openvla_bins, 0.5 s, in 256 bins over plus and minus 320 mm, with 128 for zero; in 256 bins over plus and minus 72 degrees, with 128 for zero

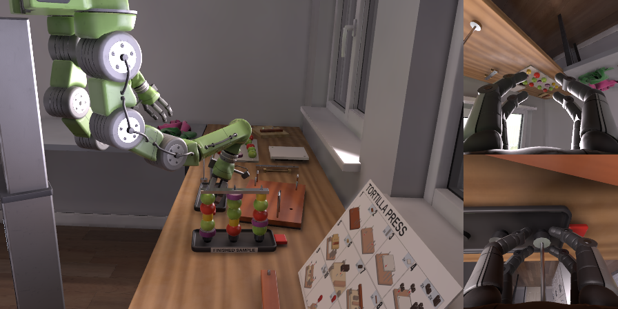R -70 150 1388, -37 89 27, -1 29 -96, 26, tips 18 -21 147, 18 21 147, -18 21 147, -18 -20 147. L -293 -165 1681, 40 64 66, -73 -22 65, 44, tips 18 30 146, 18 -30 147, -18 -30 147, -18 30 147. Base. Camera 585, 2 -96 -29

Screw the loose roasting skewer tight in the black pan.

128 129 128 129 128 128 11 128 132 128 128 125 128 128 125 128 128 130 128 128 128 128 128 128 128 89 128 128 128 128 128 128 128 128 128 128 128 128 128 128 128
